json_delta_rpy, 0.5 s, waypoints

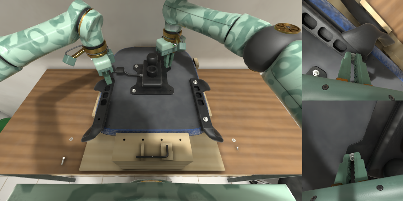R 605 -76 1016, 0 1 -100, -51 86 1, 9. L 486 171 1033, -1 0 -100, 88 48 -1, 8. Base. Head 0 54. Camera 132 0 1387, 58 0 -81, 0 -100 0

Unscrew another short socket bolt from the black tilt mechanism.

{"right": {"position": {"x": -1.6, "y": -1.8, "z": -1.6}, "rotation": {"roll": -0.5, "pitch": 0.3, "yaw": 63.3}, "grip": 0.00}, "left": {"position": {"x": -0.3, "y": 1.0, "z": 0.5}, "rotation": {"roll": 0.4, "pitch": -0.2, "yaw": 63.0}, "grip": 0.00}, "base": {"forward": 0.1, "left": -0.2, "turn_left": 0.0}}
